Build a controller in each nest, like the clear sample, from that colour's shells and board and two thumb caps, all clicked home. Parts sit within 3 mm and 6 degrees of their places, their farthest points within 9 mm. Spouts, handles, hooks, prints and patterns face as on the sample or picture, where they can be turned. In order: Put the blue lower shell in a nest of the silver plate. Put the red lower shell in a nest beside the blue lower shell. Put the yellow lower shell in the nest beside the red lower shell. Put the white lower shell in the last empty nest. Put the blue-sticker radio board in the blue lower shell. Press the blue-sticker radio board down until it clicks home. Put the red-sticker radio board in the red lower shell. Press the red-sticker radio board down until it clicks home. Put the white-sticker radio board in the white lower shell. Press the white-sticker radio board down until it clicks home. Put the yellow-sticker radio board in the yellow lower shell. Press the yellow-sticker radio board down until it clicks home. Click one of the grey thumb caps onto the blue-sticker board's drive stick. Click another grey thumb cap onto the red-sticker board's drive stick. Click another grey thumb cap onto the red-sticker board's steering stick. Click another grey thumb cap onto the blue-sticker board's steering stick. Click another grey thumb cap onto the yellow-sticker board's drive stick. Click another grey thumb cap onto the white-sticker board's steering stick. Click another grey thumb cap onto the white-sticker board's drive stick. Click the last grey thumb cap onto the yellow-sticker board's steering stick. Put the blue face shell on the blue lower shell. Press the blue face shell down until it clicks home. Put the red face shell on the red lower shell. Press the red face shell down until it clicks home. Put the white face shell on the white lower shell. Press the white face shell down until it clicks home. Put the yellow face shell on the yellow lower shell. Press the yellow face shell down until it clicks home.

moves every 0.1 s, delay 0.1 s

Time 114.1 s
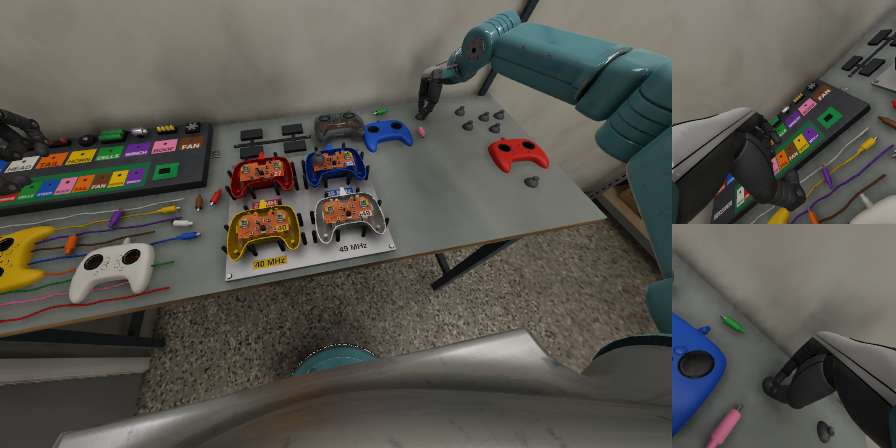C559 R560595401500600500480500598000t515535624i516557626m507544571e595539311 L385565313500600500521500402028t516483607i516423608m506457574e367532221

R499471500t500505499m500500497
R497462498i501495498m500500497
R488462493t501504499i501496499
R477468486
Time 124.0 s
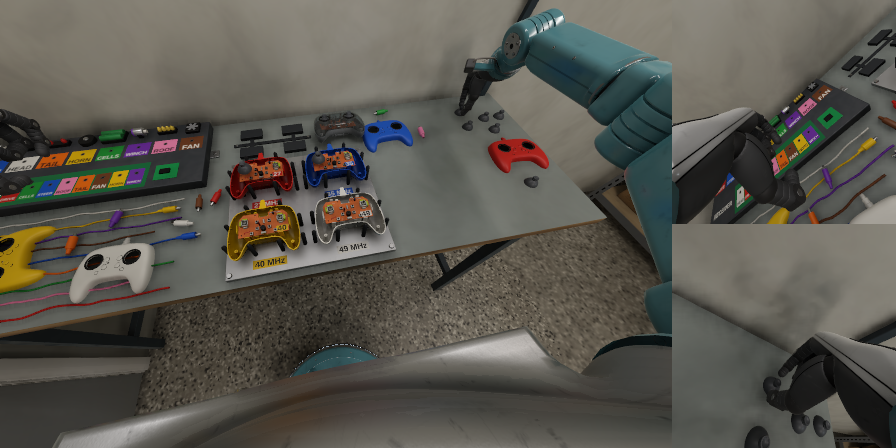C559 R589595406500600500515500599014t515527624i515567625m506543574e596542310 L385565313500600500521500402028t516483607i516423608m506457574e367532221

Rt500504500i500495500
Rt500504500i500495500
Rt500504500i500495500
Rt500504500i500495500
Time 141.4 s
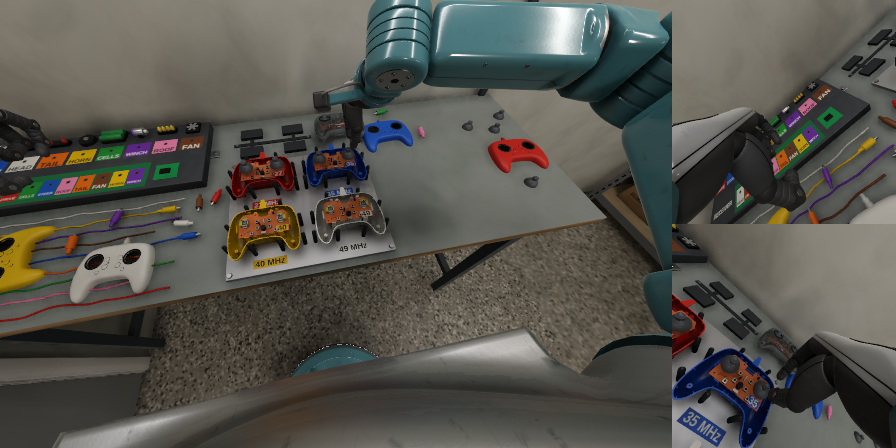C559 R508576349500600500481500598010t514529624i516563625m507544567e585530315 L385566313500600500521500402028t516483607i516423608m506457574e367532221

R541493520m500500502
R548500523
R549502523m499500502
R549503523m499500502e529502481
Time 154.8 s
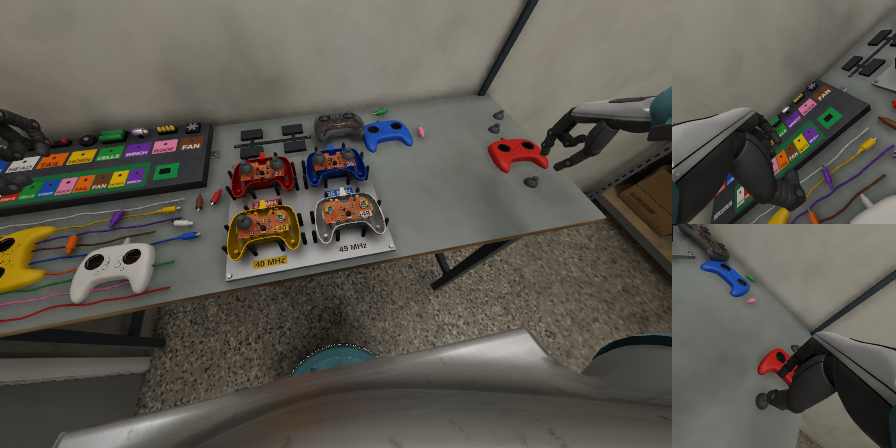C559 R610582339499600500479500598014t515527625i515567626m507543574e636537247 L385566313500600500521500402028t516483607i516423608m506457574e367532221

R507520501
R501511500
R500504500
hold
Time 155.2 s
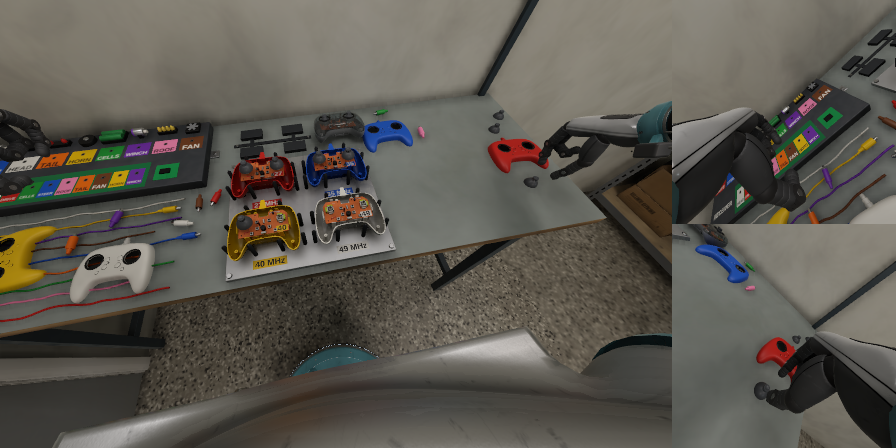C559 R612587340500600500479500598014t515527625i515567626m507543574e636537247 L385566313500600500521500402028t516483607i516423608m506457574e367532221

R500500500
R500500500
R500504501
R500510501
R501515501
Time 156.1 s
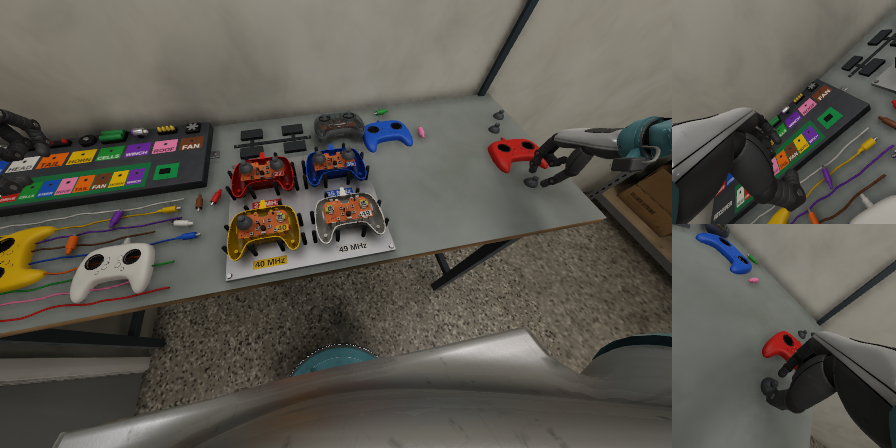C559 R612595340500600500479500598014t515527625i515567626m507543574e636538248 L385566313500600500521500402028t516483607i516423608m506457574e367532221

R500501500
hold
hold
Rt500506500i500493500
hold
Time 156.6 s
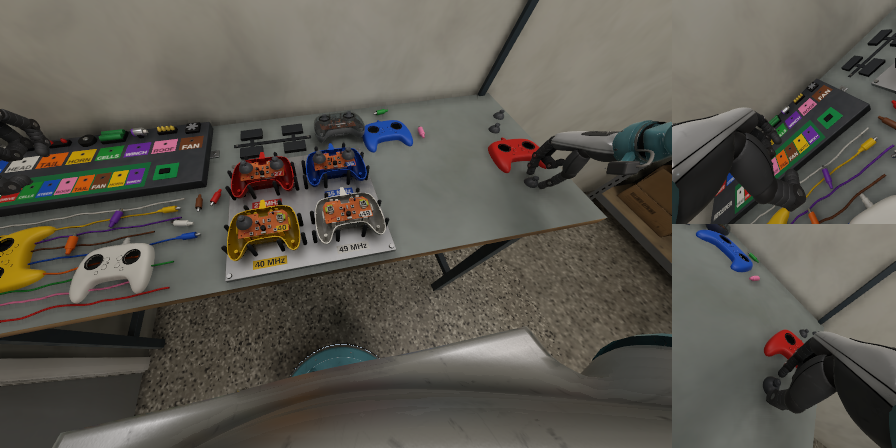C559 R612595340500600500480500598012t515528625i515566626m507543574e636538248 L385565313500600500521500402028t516483607i516423608m506457574e367532221

Rt500506500i501493500
Rt500505500i501493500
Rt500505500i501493500
Rt500505500i501493500
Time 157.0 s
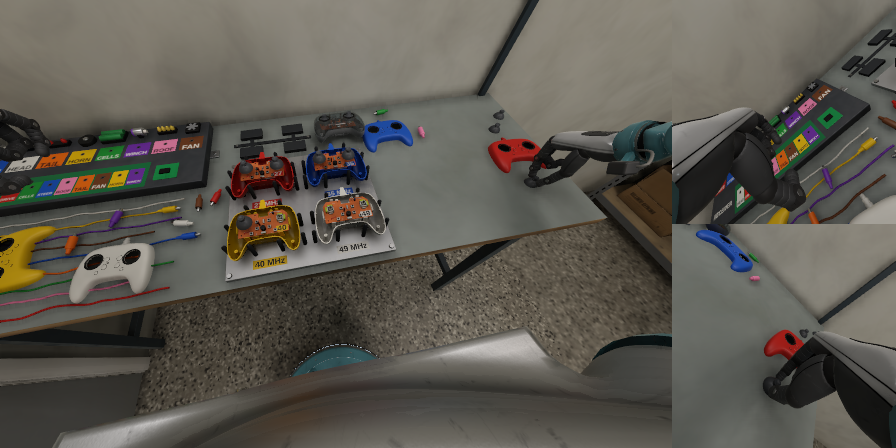C559 R612595340500600500479500598002t515534625i516558627m507543574e636538248 L385565313500600500521500402028t516483607i516423608m506457574e367532221

Rt500504499i501495498
Rt500506498i501493497m500500497
R500497500t501507497i501494497
R500489500i500497498m500500497
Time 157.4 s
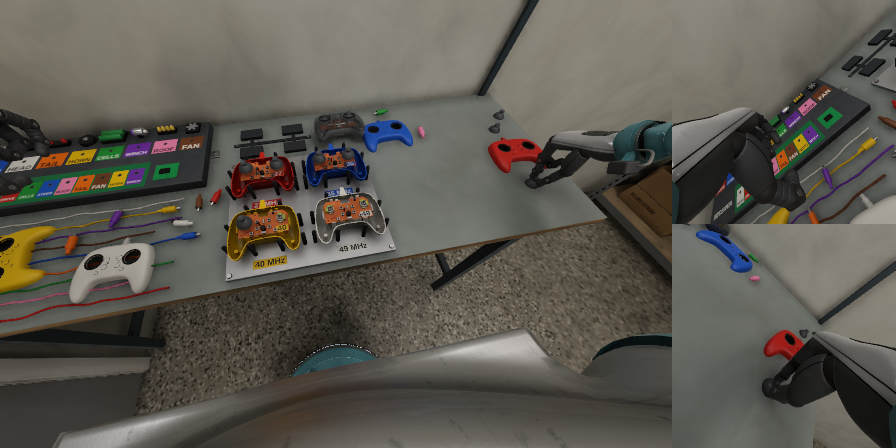C559 R612595340500600500480500598001t514532625i516554626m507543573e636538248 L385565313500600500521500402028t516483607i516423608m506457574e367532221

R500477500i501498498m500500497
R499466500
R491462498500501500500t502507498i501497498m500500497
R479464495500502500500
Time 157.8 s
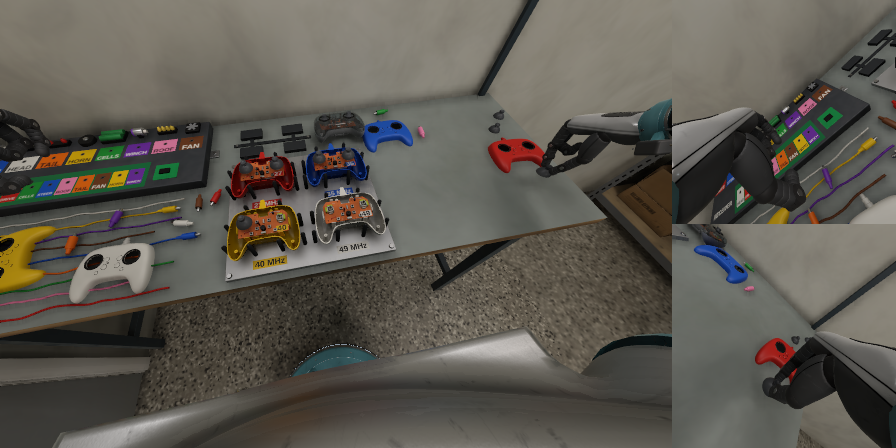C559 R612584340500600500480500598001t515534624i517556626m507543569e636537247 L385565313500600500521500402028t516483607i516423608m506457574e367532221

R465473492499503500500
R454484490499505500500i500494498m500501498
R448493489500505500500
R447496490500505500500
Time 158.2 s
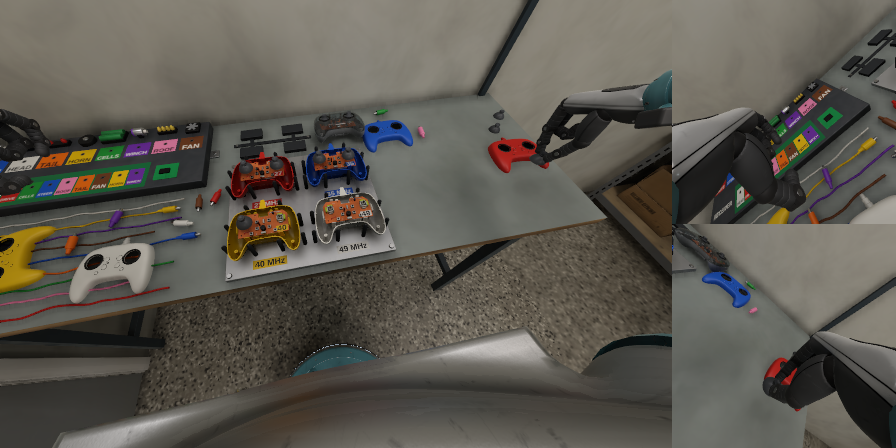C559 R593574336500600500486500599001t515535624i516557626m507544567e636536251 L385565313500600500521500402028t516483607i516423608m506457574e367532221

R447498492500506500500
R446499494500506500500
R445498497500506501500
R444498500499506501500e480490558
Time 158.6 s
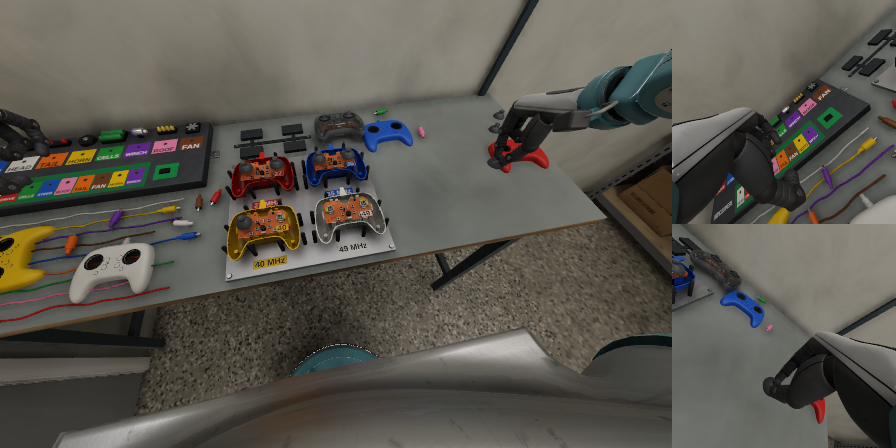C559 R573573333501600500493500600001t515535624i516557626m507544566e634535262 L385565313500600500521500402028t516483607i516423608m506457574e367532221

R450498501499505501500
R460498499500504500500
R468500497500503500500
R471499497500503500500
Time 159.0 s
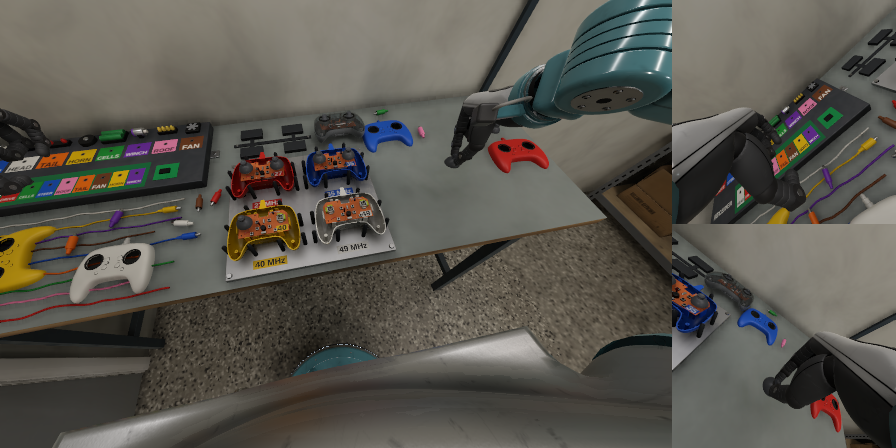C559 R553573332500600500500500600001t515535624i516557626m507544566e625531284 L385566313500600500521500402028t516483607i516423608m506457574e367532221

R471499496500503500500
R471499494500503500500
R471499492500503501500
R471499491500503501500e473491524
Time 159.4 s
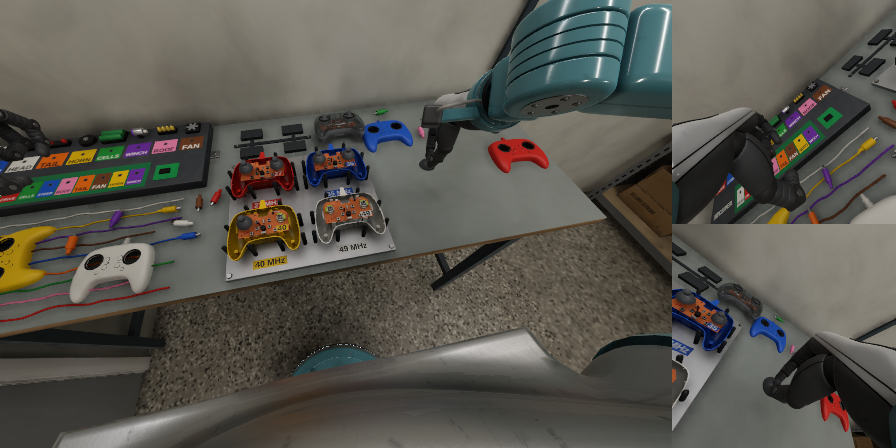C559 R539572330500600500506500600001t515535624i516557626m507544566e611528299 L385566313500600500521500402028t516483607i516423608m506457574e367532221

R466499487500503500500
R457499481500504500500
R452501476500504500500e442480530
R455505474500503500500e440468520
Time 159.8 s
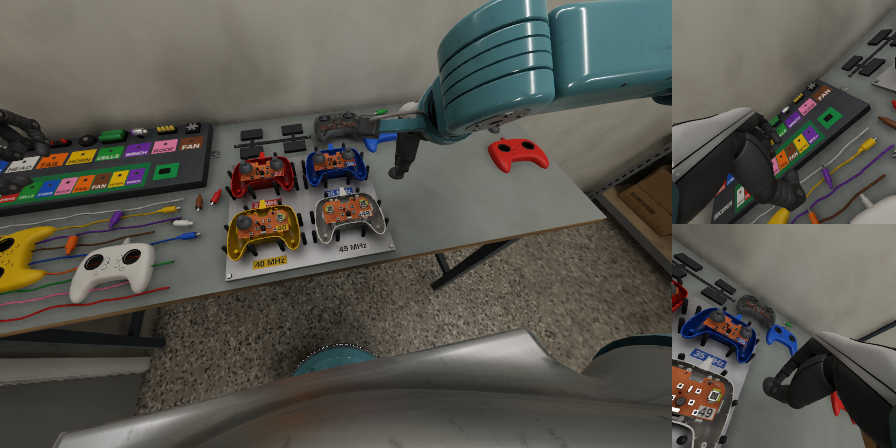C559 R522572322500600500511500599001t515535624i516557626m507544566e591523312 L385566313500600500521500402028t516483607i516423608m506457574e367532221

R467510478500503500500e451468510
R482515488e471485505
R493513496
R498507499
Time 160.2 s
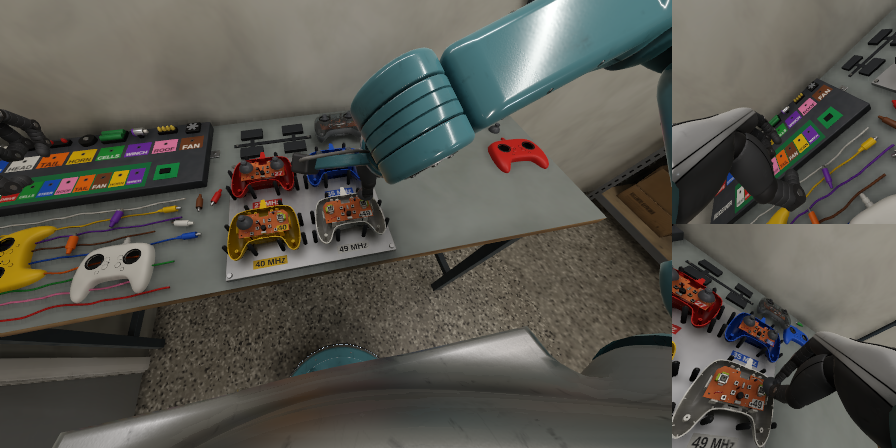C559 R513576316500600500514500599001t515535624i516557626m507544566e578514314 L385566313500600500521500402028t516483607i516423608m506457574e367532221

R499501499500500500500
hold
hold
R502506501
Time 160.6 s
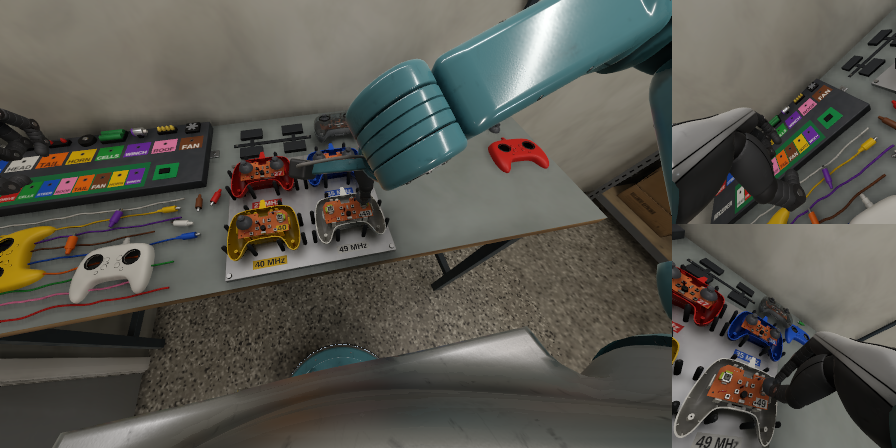C559 R513577315500600500514500599001t515535624i516557626m507544566e576515315 L385565313500600500521500402028t516483607i516423608m506457574e367532221

R502511502
R501512501
R500510500
R500510500
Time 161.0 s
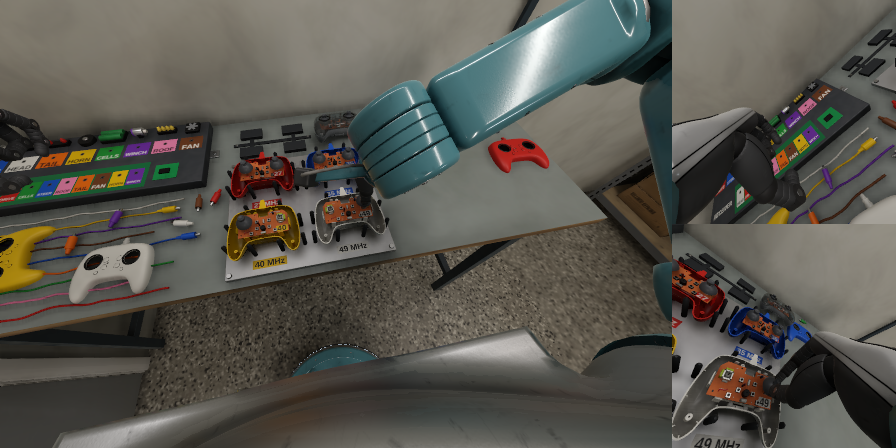C559 R513581316500600500514500599001t515535624i516557626m507544566e577517315 L385565313500600500521500402028t516483607i516423608m506457574e367532221

R500510500
R500511500
R500513500
R501513500
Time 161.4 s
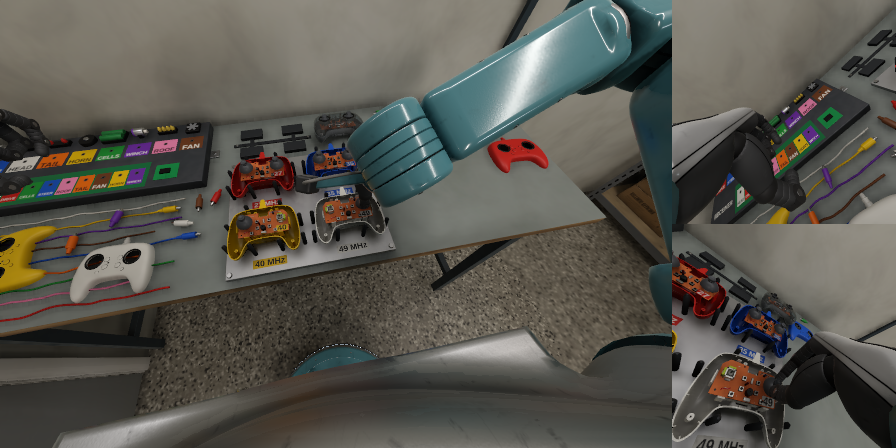C559 R513583316500600501514499599001t515534624i516556625m507544566e576520316 L385565313500600500521500402028t516483607i516423608m506457574e367532222

R501512499
R501508499
R501504499
R501502499
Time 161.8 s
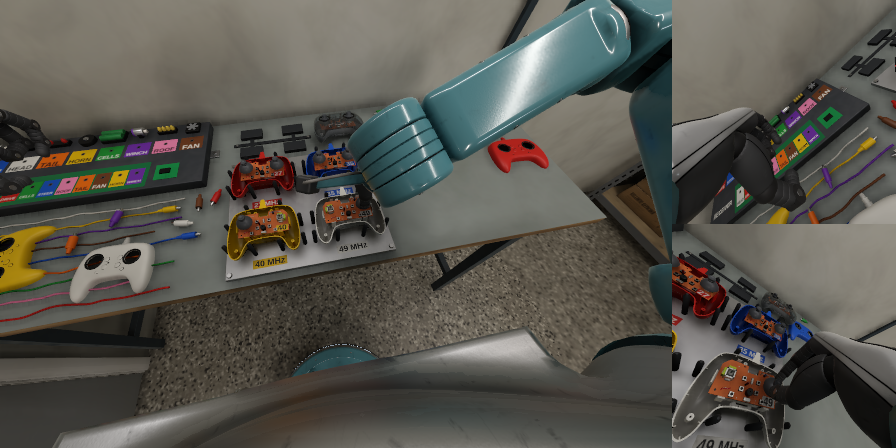C559 R513583316500600501514500599001t515534624i516556625m507544566e576519316 L385565313500600500521500402028t516483607i516423608m506457574e367532222

R500501500
hold
hold
hold
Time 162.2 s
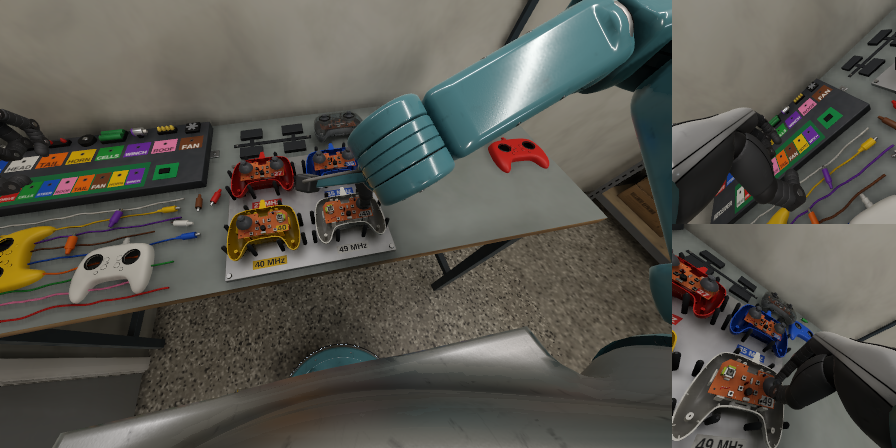C559 R513583316500600500514500599002t515534624i516556625m507544566e576519316 L385565313500600500521500402028t516483607i516423608m506457574e367532221

R500501500t500503499i500497499
R500500500t500501500i500500501
R500499500t500499500i500501500
R500497500t500498500i500502500
R500491500t500497500i500503499e500491497
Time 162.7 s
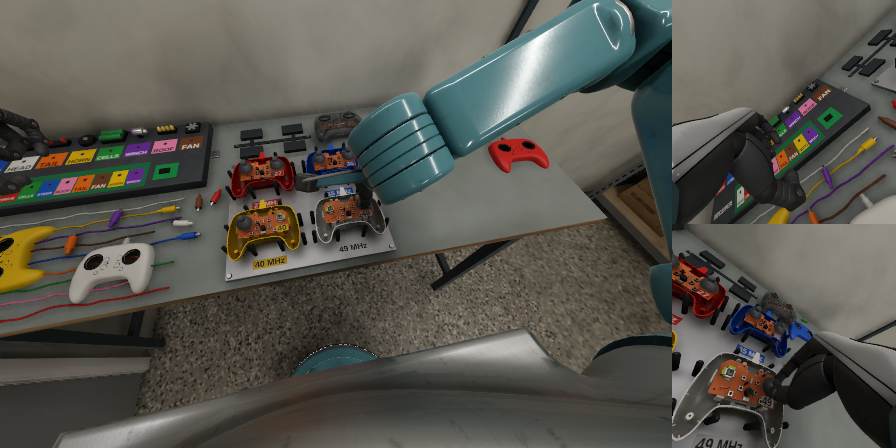C559 R513583316500600500514500599003t515532624i516557626m507544566e576519316 L385565313500600500521500402028t516483607i516423608m506457574e367532221

R501483501t500497500i499503500
R507478504t500494500i499509500m500500502
R515478510500499500500t500496500
R527484520500498500500t500498500m500500502
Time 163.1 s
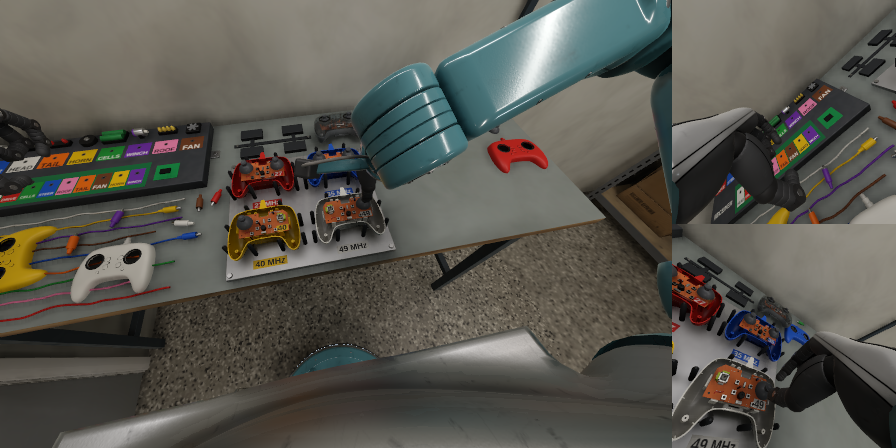C559 R514577317500600500514500599009t515529624i515561626m507544567e579515314 L385566313500600500521500402028t516483607i516423608m506457574e367532222

R537493528500497500500m500500502
R544499532500496500500m500500502
R545502532500496500500m500500502e551512470
R545502532500496500500m500500502
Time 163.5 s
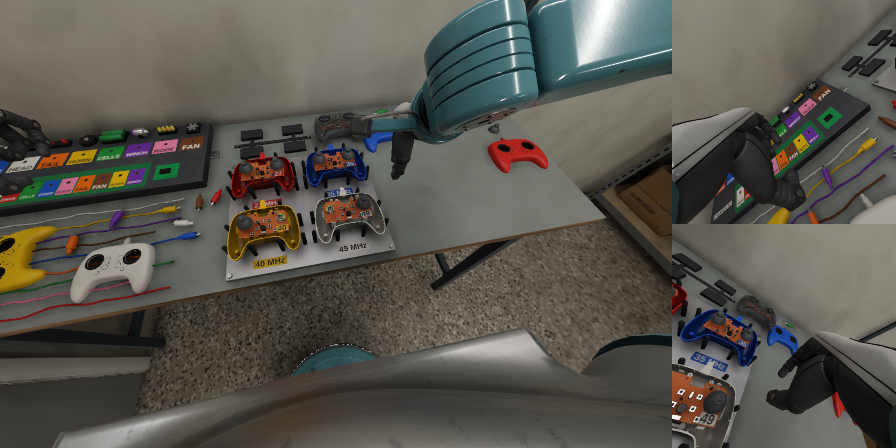C559 R531573329500600500509500600014t515527624i515567626m507544570e605519303 L385566313500600500521500402028t516483607i516423608m506457574e367532221

R544502532500495500500m499500502
R545503532500495500500m499500502
R545503533501495500500m500500502
R544502532501495499500m500500502
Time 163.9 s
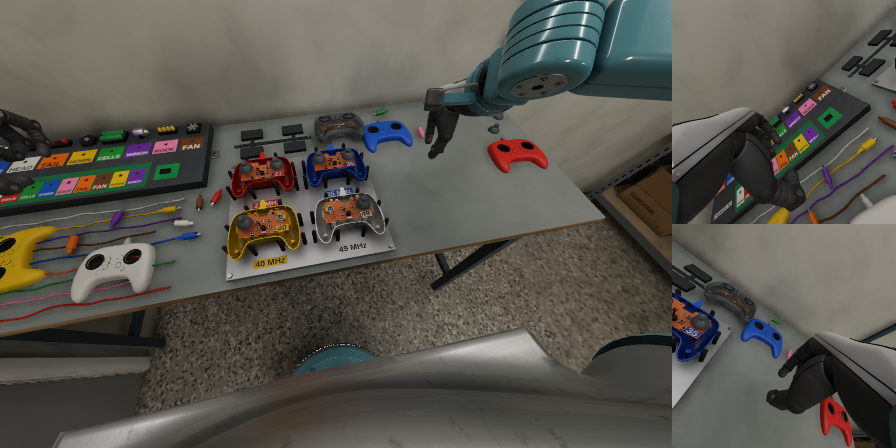C559 R550574343499600499502501600014t515527624i515567626m506544572e620526290 L385566313500600500521500402028t516483607i516423608m506457574e367532221

R544502532500494499500
R544502533500494500500m500500501
R545503533501495500500
R544503532501495500500
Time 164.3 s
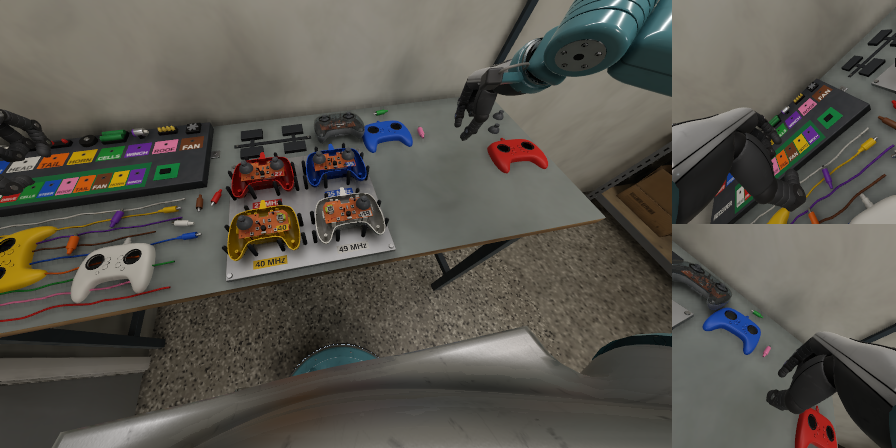C559 R569575358500600499494501600014t515527624i515567626m506544573e625530283 L385566313500600500521500402028t516483607i516423608m506457574e367532221

R544502532501495500500m500500501e503500496
R544502532500495500500
R544502533500495499500
R544503532501496499500
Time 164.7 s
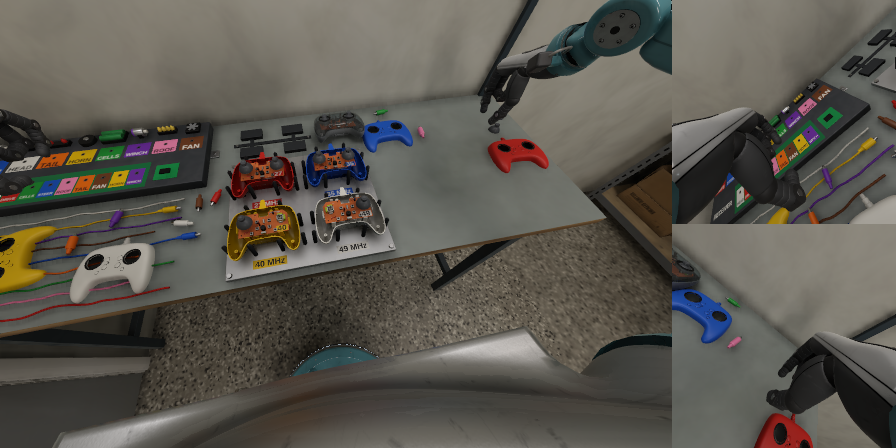C559 R587575372499600499487501599014t515527624i515567626m506544574e624529284 L385566313500600500521500402028t516483607i516423608m506457574e367532221

R544506531501496499500
R539513528501496500500
R531521523
R519523514501499499500
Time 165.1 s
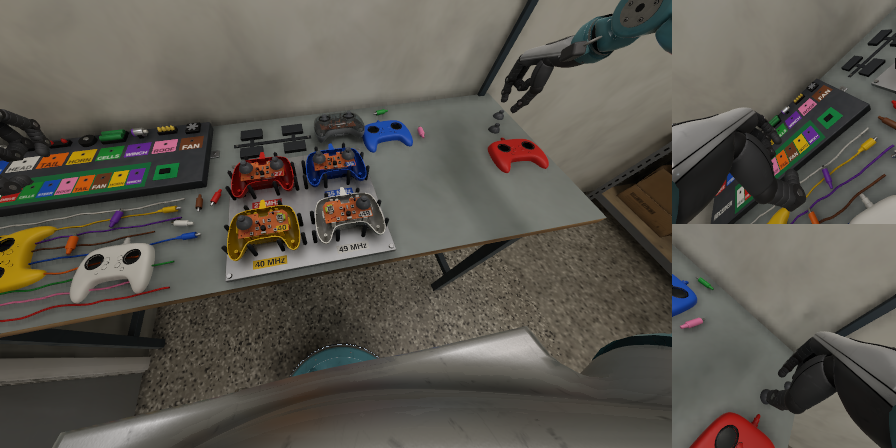C559 R604580384499600500481500598014t515527624i515567626m506544574e620531291 L385566313500600500521500402028t516483607i516423608m506457574e367532221

R508520505500499499500
R502512501
hold
hold
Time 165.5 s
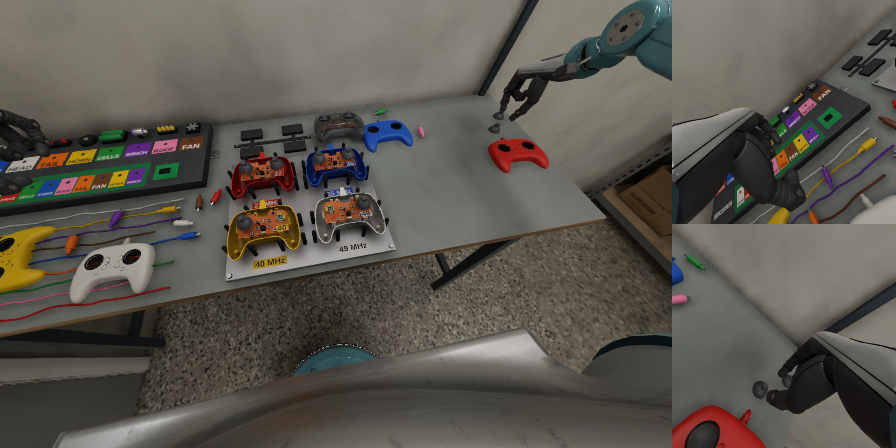C559 R608587387500600499480501598014t515527624i515567626m506544574e619534293 L385566313500600500521500402028t516483607i516423608m506457574e367532221

hold
R500505500
R499511501501500500500
R499516502e499503501
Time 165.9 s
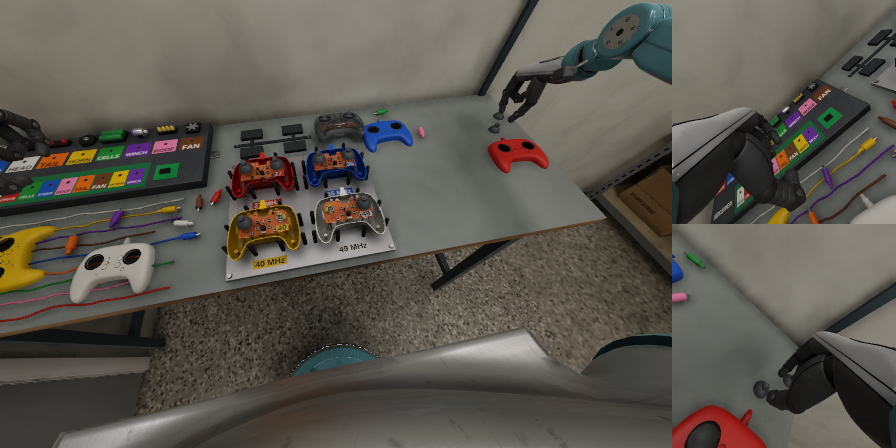C559 R608588387500600500480500598014t515527624i515567626m506544574e619534293 L385566313500600500521500402028t516483607i516423608m506457574e367532221

R499518501e498502502
R499515501
R500511500
hold
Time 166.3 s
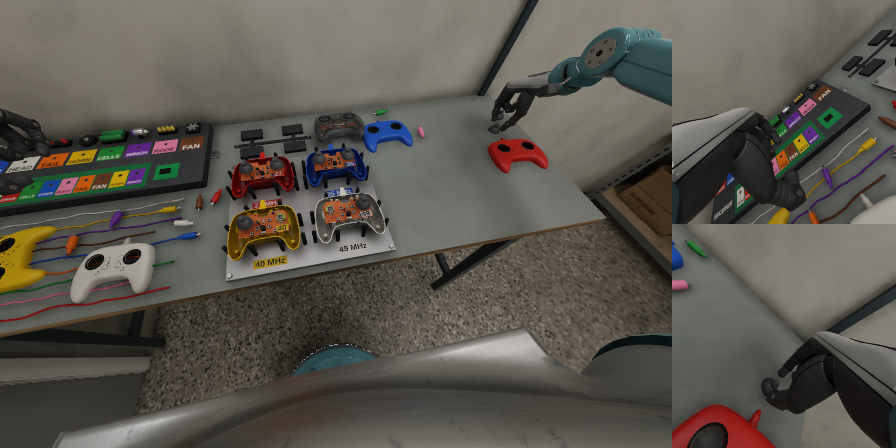C559 R607595388500600500480500598014t515527624i515567626m506544574e618536294 L385566313500600500521500402028t516483607i516423608m506457574e367532222

hold
hold
Rt500503500i500496500
Rt500505500i500494500
Rt500505500i500494500
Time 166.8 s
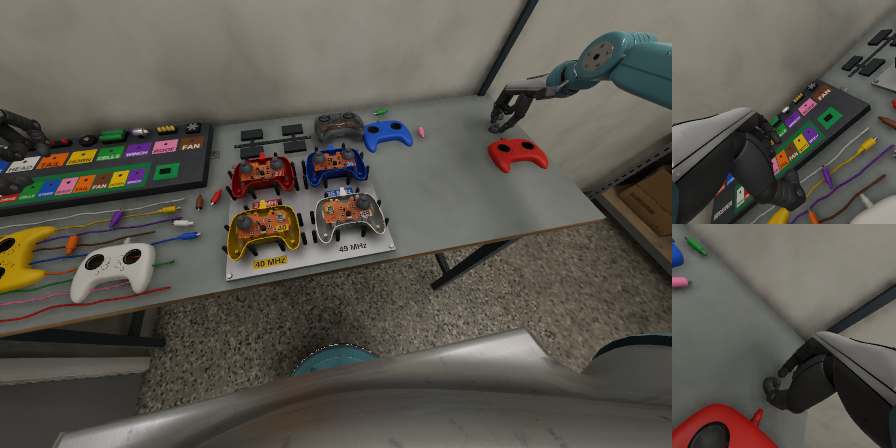C559 R607595388500600500480500598012t515528624i515565626m506544574e618536293 L385566313500600500521500402028t516483607i516423608m506457574e367532221

Rt500505500i501493500
Rt500504500i501493500
Rt500504500i501493500
Rt500501500i500497500
